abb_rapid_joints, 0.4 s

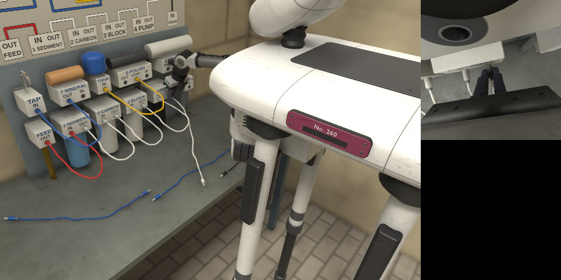R joints 65 104 -99 79 99 -58 15, 878 -262 208, 45 -1 -89, -2 -100 0, 12. Torso joints 614. Base. Camera -154 637 855, 54 -63 -55, -74 -67 3
MoveAbsJ [64.7,104.0,-99.4,78.9,98.8,-58.0,15.4], vmax, fine, tool0;
g_MoveTo 12.2;
Set_torso [614.4];
Set_base [0.0,0.0,0.0];

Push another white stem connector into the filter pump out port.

MoveAbsJ [62.8,103.1,-99.3,76.0,98.4,-57.7,14.6], vmax, fine, tool0;
g_MoveTo 0.3;
Set_base [-0.1,0.0,0.0];
